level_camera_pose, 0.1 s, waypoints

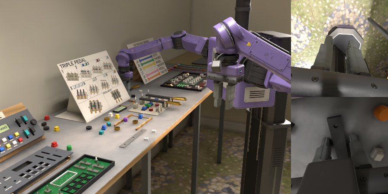R -127 584 1993, 0 100 0, -93 0 37, 36. L 235 332 1004, 0 100 0, -76 0 65, 27. Base. Camera 597, 0 30 96, 100 0 0
R468646748500600500407500537036 L559583501500600500424500565027 B500500500

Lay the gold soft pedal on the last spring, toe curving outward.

R468646748500600500407500538036 L559583501500600500425500566027
